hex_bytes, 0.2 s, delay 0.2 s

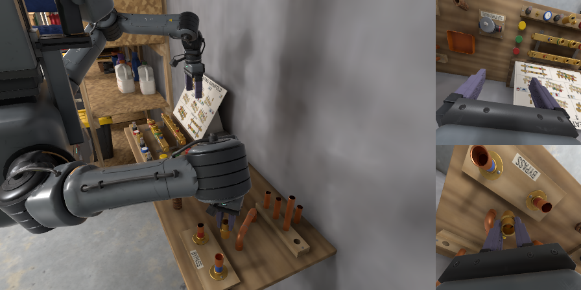R 36 675 628, 0 100 0, -94 0 34, 28. L -96 403 1113, 0 100 0, -43 0 90, 94. Base. Camera 767, 1 51 86, 100 -2 0

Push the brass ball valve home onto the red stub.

7FD8287857FC7FD4EBFFF800800800800800800000800800800
